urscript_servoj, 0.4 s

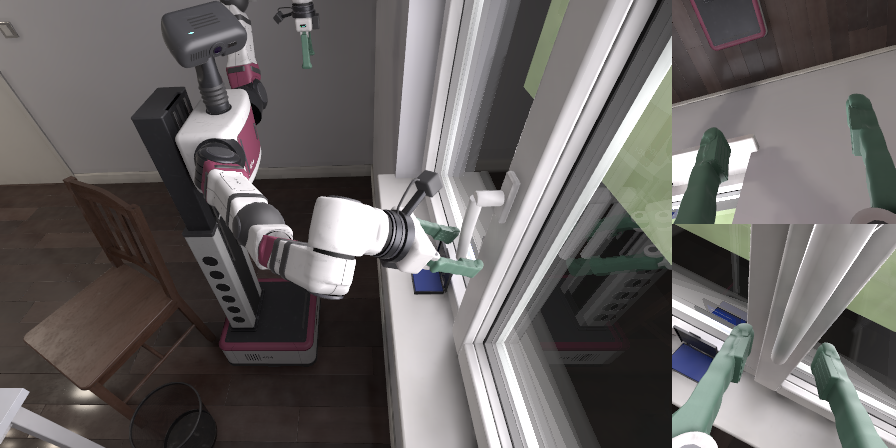R joints 71 75 26 -102 85 -52, 564 -528 1270, 82 24 -52, 27 -96 0, 52. L joints 16 147 100 -32 97 -170, 272 287 1271, 0 0 -100, 0 100 0, 100. Torso joints 749. Camera 413 -874 1675, -6 71 -70, 100 3 -6
servoj([1.2471, 1.3110, 0.4603, -1.7775, 1.4898, -0.9009]) # right
rq_move(121) # right
servoj([0.2813, 2.5597, 1.7402, -0.5524, 1.6951, -2.9647]) # left
rq_move(0) # left
set_torso([0.749])

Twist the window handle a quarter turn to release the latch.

servoj([1.2615, 1.2790, 0.4266, -1.8011, 1.4584, -0.9216]) # right
servoj([0.2797, 2.5624, 1.7401, -0.5502, 1.6940, -2.9661]) # left
